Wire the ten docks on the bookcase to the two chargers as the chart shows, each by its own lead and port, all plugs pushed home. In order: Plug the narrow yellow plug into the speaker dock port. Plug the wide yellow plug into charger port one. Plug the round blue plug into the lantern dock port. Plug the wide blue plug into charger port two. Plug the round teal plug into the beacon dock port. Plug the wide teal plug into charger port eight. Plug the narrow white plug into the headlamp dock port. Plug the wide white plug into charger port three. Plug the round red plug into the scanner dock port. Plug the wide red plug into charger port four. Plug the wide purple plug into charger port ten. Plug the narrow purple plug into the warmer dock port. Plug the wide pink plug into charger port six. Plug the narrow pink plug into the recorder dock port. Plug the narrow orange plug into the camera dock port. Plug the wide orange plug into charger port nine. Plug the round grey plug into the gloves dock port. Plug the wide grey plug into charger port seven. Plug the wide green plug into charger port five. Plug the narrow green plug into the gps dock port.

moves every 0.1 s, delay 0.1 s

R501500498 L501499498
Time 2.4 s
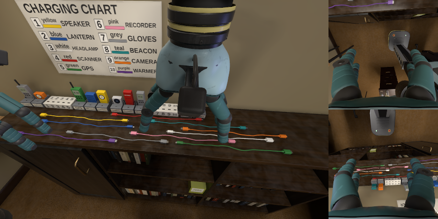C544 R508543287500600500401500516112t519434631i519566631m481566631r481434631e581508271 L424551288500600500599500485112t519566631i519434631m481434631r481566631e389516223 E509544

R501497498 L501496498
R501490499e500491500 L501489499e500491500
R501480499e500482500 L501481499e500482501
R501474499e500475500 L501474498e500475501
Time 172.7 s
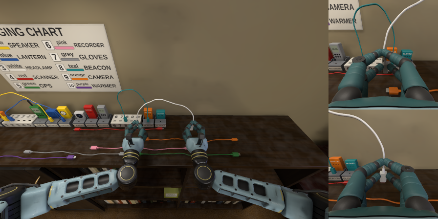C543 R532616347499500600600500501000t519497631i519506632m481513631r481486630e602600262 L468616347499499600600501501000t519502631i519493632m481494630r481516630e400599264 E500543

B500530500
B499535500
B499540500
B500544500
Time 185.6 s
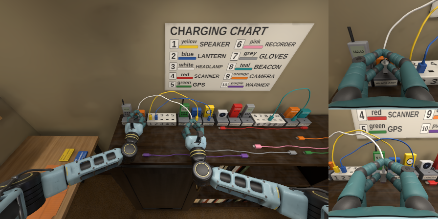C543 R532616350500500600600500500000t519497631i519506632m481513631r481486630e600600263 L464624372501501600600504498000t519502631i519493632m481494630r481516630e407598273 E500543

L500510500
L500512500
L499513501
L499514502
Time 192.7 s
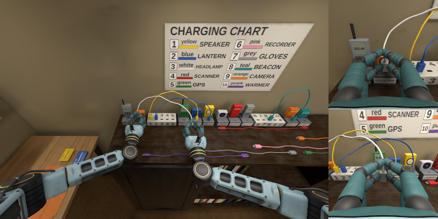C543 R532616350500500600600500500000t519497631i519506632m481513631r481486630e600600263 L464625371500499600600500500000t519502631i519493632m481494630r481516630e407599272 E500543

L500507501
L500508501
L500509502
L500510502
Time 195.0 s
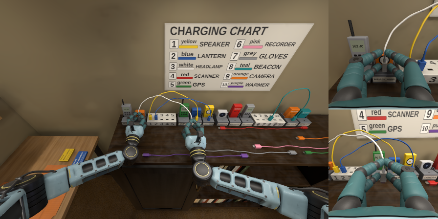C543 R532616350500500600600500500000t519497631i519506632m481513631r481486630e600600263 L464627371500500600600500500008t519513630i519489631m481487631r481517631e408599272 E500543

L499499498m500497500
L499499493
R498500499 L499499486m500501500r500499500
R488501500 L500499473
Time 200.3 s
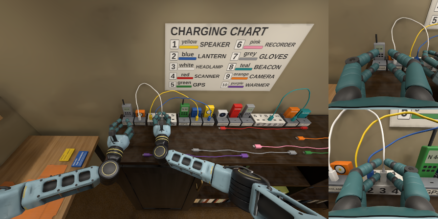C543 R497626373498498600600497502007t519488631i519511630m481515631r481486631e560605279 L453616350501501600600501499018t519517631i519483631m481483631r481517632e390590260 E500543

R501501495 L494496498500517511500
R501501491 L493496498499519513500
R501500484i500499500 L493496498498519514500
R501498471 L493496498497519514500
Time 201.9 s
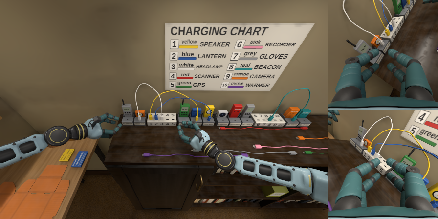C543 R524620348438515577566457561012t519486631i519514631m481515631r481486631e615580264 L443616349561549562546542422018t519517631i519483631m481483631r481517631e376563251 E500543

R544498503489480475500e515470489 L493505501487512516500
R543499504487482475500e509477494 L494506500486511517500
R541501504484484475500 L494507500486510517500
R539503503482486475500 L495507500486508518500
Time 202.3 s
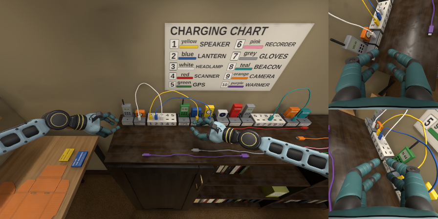C543 R540620348431544557534450580012t519486631i519514631m481515631r481486631e621568260 L441619349558569543525535410018t519517631i519483631m481483631r481517631e378563257 E500543

R536504503480489475500 L495507500486506518500
R531504503479492474500 L496507500487505519500
R527504502479495473500 L497507500487504519500
R522505501480497472500 L497507500487503520500
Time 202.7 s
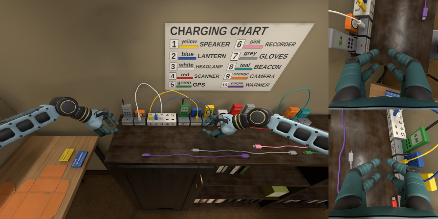C543 R553622349442575533507464593012t519486631i519514631m481515631r481486631e620564265 L438622348543587525510523403018t519517631i519483631m481483631r481517631e382563266 E500543

R519505501482499471500 L497507500488502521500
R516506501484501470500 L498508500489501522500
R514505500485502470500e471489536 L499507499491500521500
R511505500488502473500e473489530 L500506499492500518500
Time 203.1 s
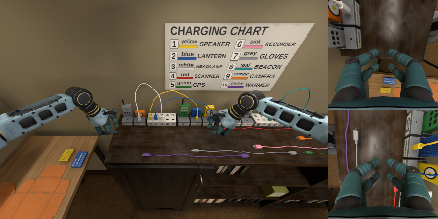C543 R560626349471595512496487599012t519486631i519514631m481515631r481486631e613561276 L436625348520598509503508400018t519517631i519483631m481483631r481517631e389562277 E500543

R508503500492502478500 L500505499494500515500
R504501499496502486500
R502499499498501493500
L500500497500500501500
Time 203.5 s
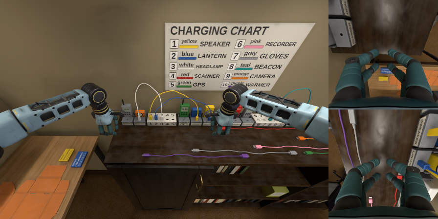C543 R564627349498600500496500600012t519486631i519514631m481515631r481486631e605558284 L436627348501600500502500400018t519517631i519483631m481483631r481517631e395561283 E500543

hold
hold
hold
hold
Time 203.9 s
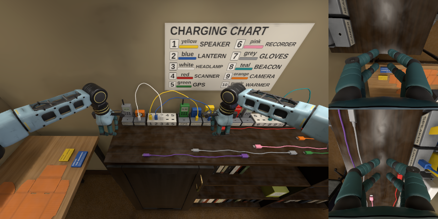C543 R564627349500600500496501600012t519486631i519514631m481515631r481486631e604557285 L436627348500600500502500400018t519517631i519483631m481483631r481517631e395561283 E500543

B500499500
B500494500
B500487500
B500480500
L505498499 B501473500
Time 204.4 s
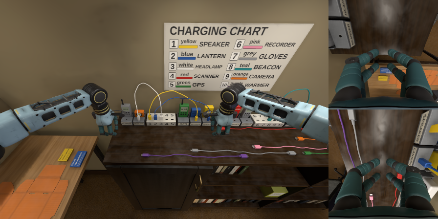C543 R565627349501600500496501600012t519486631i519514631m481515631r481486631e606557285 L436628348501600500502500400018t519517631i519483631m481483631r481517631e397561283 E500543

B501466500
B501461500
B500456500
B501450500
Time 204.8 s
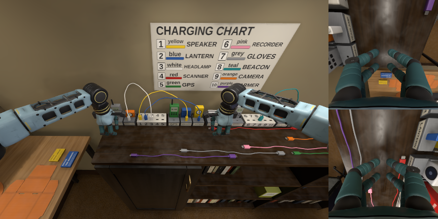C543 R565627349501600499496501600012t519486631i519514631m481515631r481486631e605558285 L436627348500600500502500400018t519517631i519483631m481483631r481517631e396561283 E500543

B501446500
B501442500
B501439500
B501437500
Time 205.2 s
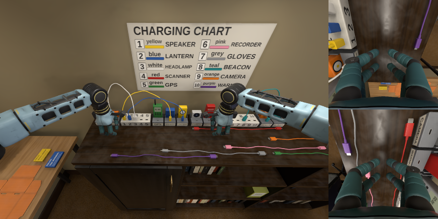C543 R565627349501600500496500600012t519486631i519514631m481515631r481486631e605557285 L436627348500600500502500400018t519517631i519483631m481483631r481517631e396561283 E500543

B501435500
B501434500
B501434500
B501434500
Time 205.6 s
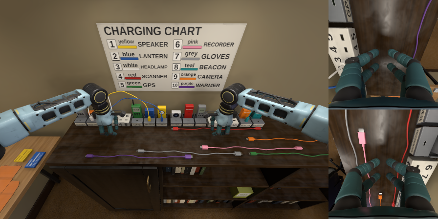C543 R564627349500600500496500600012t519486631i519514631m481515631r481486631e604557285 L436627348500600500502500400018t519517631i519483631m481483631r481517631e396561283 E500543

B501435500
B501437500
B501440500
B501444500
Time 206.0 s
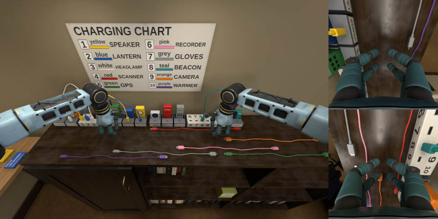C543 R564627349500600500496500600012t519486631i519514631m481515631r481486631e604557285 L436627348500600500502500400018t519517631i519483631m481483631r481517631e395561283 E500543

B501448500
B501452500
B500457500
B500462500
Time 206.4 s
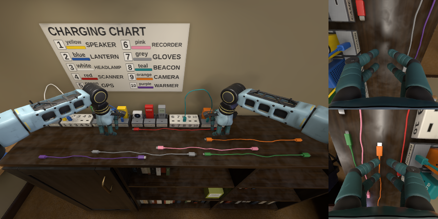C543 R564627349500600500496500600012t519486631i519514631m481515631r481486631e604558285 L436627348500600500502500400018t519517631i519483631m481483631r481517631e395561283 E500543

B501469500
B501475500
B500482500
B500489500
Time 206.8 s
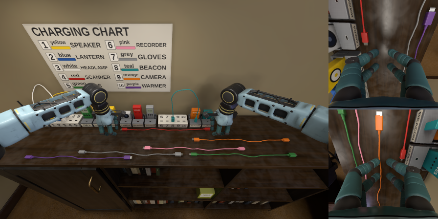C543 R564627349500600500496500600012t519486631i519514631m481515631r481486631e603558285 L435627348500600500502500400018t519517631i519483631m481483631r481517631e394561284 E500543

hold
hold
hold
hold
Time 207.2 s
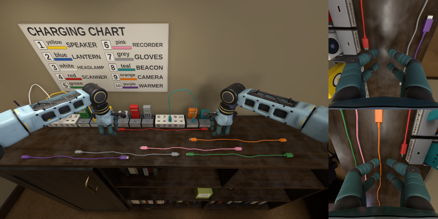C543 R564627349500600500496500600012t519486631i519514631m481515631r481486631e604557285 L435627348500600500502500400018t519517631i519483631m481483631r481517631e395561283 E500543

hold
hold
hold
hold
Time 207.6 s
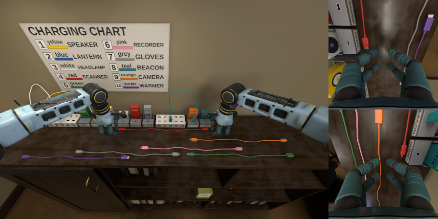C543 R564627349500600500496500600012t519486631i519514631m481515631r481486631e604558285 L436627348500600500502500400018t519517631i519483631m481483631r481517631e396561283 E500543

hold
Lt500493500i500491500m500490500r500492500
Lt500479493i500489500m500488500r500484494
Lt500475488i500489500m500488500r500484494
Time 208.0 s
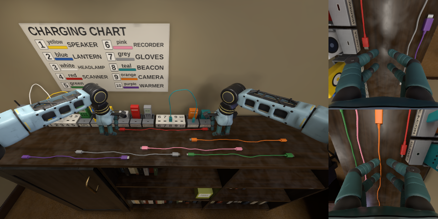C543 R565627349500600500496500600012t519486631i519514631m481515631r481486631e604557285 L436627348500600500502500400018t519516631i519482631m481481631r481516632e396561283 E500543

Lt500476486i500488500m500488500r500485493
Lt500485490i500489500m500490500r500486492
Lr500488492
Lr500491493
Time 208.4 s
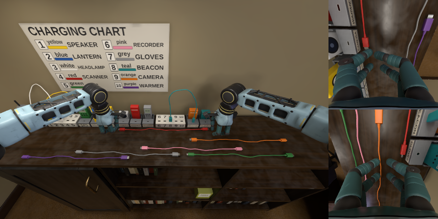C543 R564627349500600500496500600012t519486631i519514631m481515631r481486631e604557285 L436627348500600500502500400003t519488617i519468631m481467631r481498624e396561283 E500543

Lr500494494
Lt500499499r500496495
Lr500497495
Lr500497495
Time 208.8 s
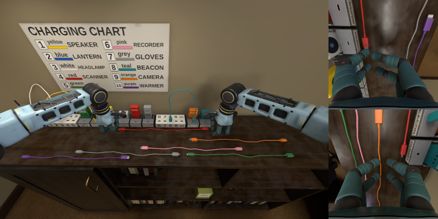C543 R564627349500600500496500600012t519486631i519514631m481515631r481486631e604557285 L436627348500600500502500400005t519485615i519464631m481463631r481489617e396561283 E500543

Lr500498495
Lr500498495
Rt500509498i500510500m500509500r500508499 Lr500498495
Rt500523489i500511500m500511500r500515493 Lr500498495
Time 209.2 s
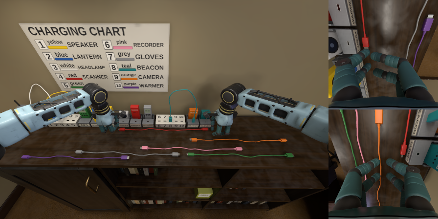C543 R564627349500600500496500600012t519486631i519514631m481515631r481486631e604557285 L436627348500600500502500400004t519484615i519464631m481463631r481486611e396561283 E500543

Rt500525485i500511500m500511500r500515493
Rt500521486i500512500m500512500r500515492
Ri500512500m500512500r500513492
Ri500511500m500511500r500511492
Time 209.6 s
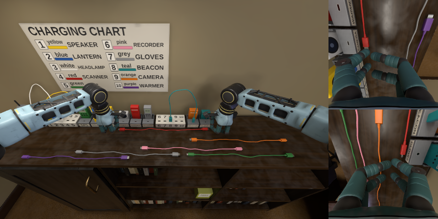C543 R564627349500600500496500600000t519511618i519526631m481526631r481500625e604557285 L436627348500600500502500400004t519484615i519464631m481463631r481484606e396561283 E500543

Rm500507500r500507493
Rr500505494
Rr500504495
Rr500503495
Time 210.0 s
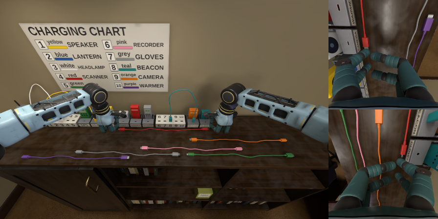C543 R564627349500600500496500600004t519516615i519536631m481536631r481511616e604557285 L436627348500600500502500400004t519484615i519464631m481463631r481484606e396561283 E500543

Rr500503495
Rr500502495
Rr500502495
Rr500502495
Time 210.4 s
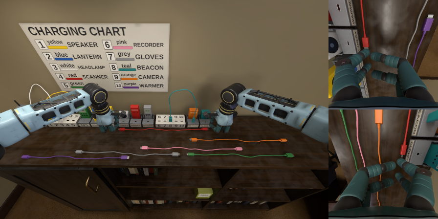C543 R564627349500600500496500600005t519516615i519537631m481537631r481514611e604557285 L436627348500600500502500400004t519484615i519464631m481463631r481484606e396561283 E500543

R499500499501500500500 L501500499501500500500
R492504501506501500500 L507504501505500500500
R483509503512501500500r500500499 L514509503511500500500
R473516506520502500500 L522514506518501500500
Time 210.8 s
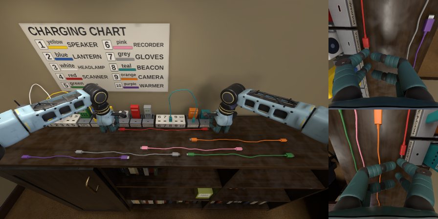C543 R564628349500600502497498600005t519516615i519537631m481537631r481516606e605558285 L437628348500600502502502400004t519484615i519464631m481463631r481484606e395561283 E500543

R466520508524502501500 L527518508522501500500
R469523508522502502500 L527521508521501500500
R477525507516501502500 L522524507517501500500
R488525505 L514523506511501500500
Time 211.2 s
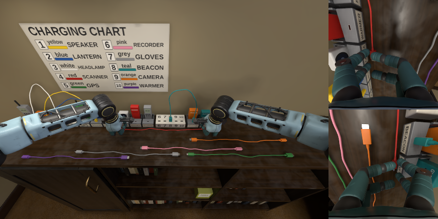C543 R553635353501596527499473596005t519516615i519537631m481537631r481516606e604561285 L445634352499597525501525403004t519484615i519464631m481463631r481484606e395565283 E500543

R495522501 L507521504
R499513493499500500500 L502515497500500499500
R500507484497500500500e502499499 L500508491497500499500
R501505480494500500500m500496501 L499504486494500500500m500502500e499498500
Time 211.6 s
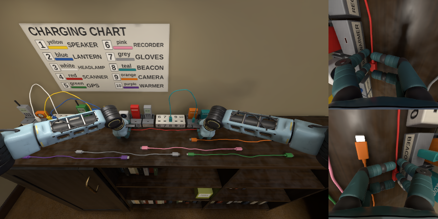C543 R550641354500594534500466594005t519516615i519537631m481540631r481516606e603565286 L449641354499594534500534406004t519484615i519464631m481461631r481484606e397569284 E500543

R501502481493500500500m500486501 L499500486492500500500m500509500
R501493488489500500500 L499491490489500500500m500517500
R501485495486500500500m500482500 L500484496487500500500
R500485499488500501500m500485500 L501486500490500500500
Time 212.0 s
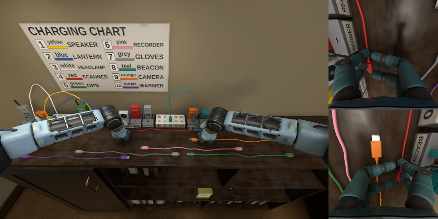C543 R550641348501596528500472596005t519516615i519537631m481546631r481516606e604563285 L449641350500596527500527404004t519484615i519464631m481457631r481484606e397567283 E500543

Rm500491500 Lm500508499
L500497499498500500500
Rm500497500
hold
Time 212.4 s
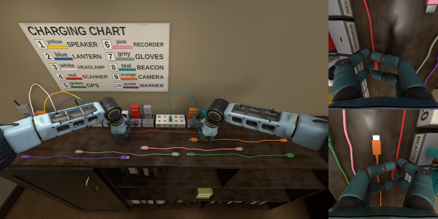C543 R550637348500598518500482598005t519516615i519537631m481531631r481516606e602561286 L449637350500598518500518402004t519484615i519464631m481472630r481484606e398566285 E500543

hold
hold
R500499502498501500500t500467516i500481500m500488500r500470523 L500499502498499500500t500532516i500517500m500508501r500532523
R500497505495501500500 L500497505495498500500t500533516
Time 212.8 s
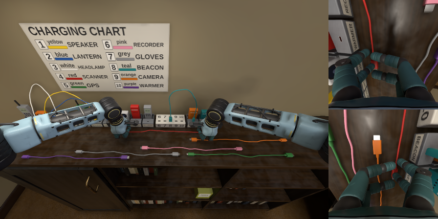C543 R550637348500598518500482598005t519516615i519537631m481530631r481516606e602561286 L449637350500598517500517402004t519484615i519464631m481472630r481484606e398566285 E500543

R500495509492502499500 L500495509492497500500t500530512
R500495512490503499500i500492499r500483509 L500495511490497499500r500518508
R500497513490503500500 L500498511490497499500r500509504
R499501511491502500500 L500502509491498500500
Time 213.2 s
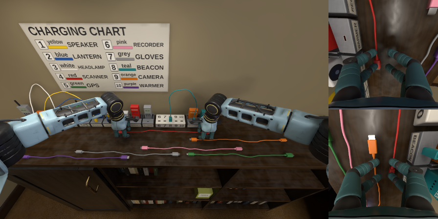C543 R550636351501600509502491600019t519484631i519519631m481519631r481488628e598561290 L448636353500600508503508400022t519518631i519479632m481480631r481514629e403566289 E500543

R499504506494501500500 L500504505
R500506501 L501506502498499500500
R500506499 L500506499
R500508498 L500507498
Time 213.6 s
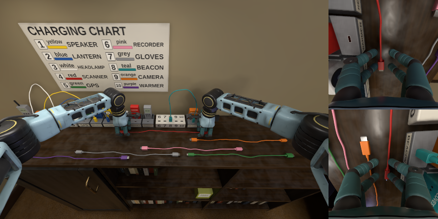C543 R550637354501600499504501600018t519483631i519518631m481517631r481483631e592563292 L448638355500600500505500400023t519519631i519480632m481480631r481519631e408567291 E500543

R500509498 L500506499
R501510498 L500506500m500501500
Rm500501502
L501501500
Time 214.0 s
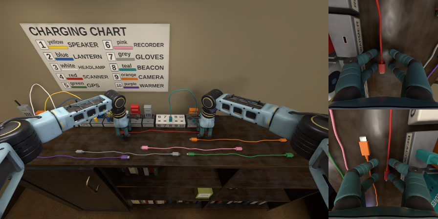C543 R550638355501600501504499600018t519483631i519518631m481516629r481483631e592563294 L449640356500600500506500400023t519519631i519480631m481480631r481519631e409568292 E500543

Rm500502503
hold
Rm500503504
R501507497
R502498496 Li500500499
R506488495m500504504 Lr500501500
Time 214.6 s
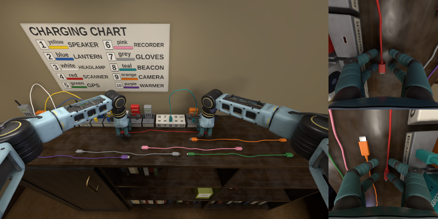C543 R550637355502600501504499600018t519483631i519518631m481517630r481483631e592563294 L449640356500600500506500400022t519519631i519481631m481480631r481519631e410568293 E500543

R521482491498498502500
R535479486498495502500m500500501e527488485
R538484484498494501500m500498498e527489483 Li500497501
R533489486498495501500 Lm500499500
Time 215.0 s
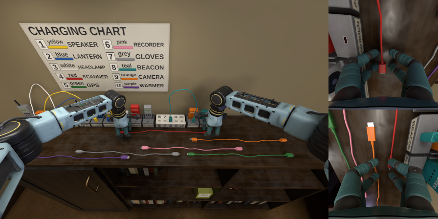C543 R558632351500600499500501600018t519483631i519518631m481520633r481483631e598561290 L449640356500600500506500400021t519519631i519482630m481481631r481520631e409568292 E500543

R520494491 Li500497501
R509497496 Li500497501r500500501
Lt499501501i500497501
hold
